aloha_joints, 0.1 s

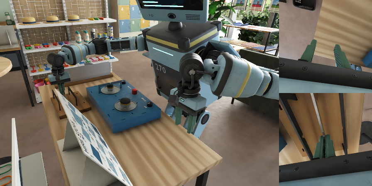R joints 100 39 -87 60 86 -86 -71, 610 -353 76, 0 0 -100, 100 3 0, 3. L joints 142 84 -110 125 101 -100 45, 340 403 216, 0 1 -100, 6 -100 -1, 46. Torso joints 476. Base. Camera 745 779 614, -46 -76 -46, -86 52 0
[2.474, 1.458, -1.915, 2.179, 1.767, -1.753, 0.790, 0.42, 1.754, 0.674, -1.520, 1.045, 1.503, -1.506, -1.231, 0.03, 0.476, 0.000, 0.000, 0.000]

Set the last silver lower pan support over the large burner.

[2.474, 1.459, -1.915, 2.179, 1.768, -1.754, 0.790, 0.42, 1.773, 0.677, -1.533, 1.052, 1.515, -1.512, -1.227, 0.00, 0.476, 0.000, 0.000, 0.000]
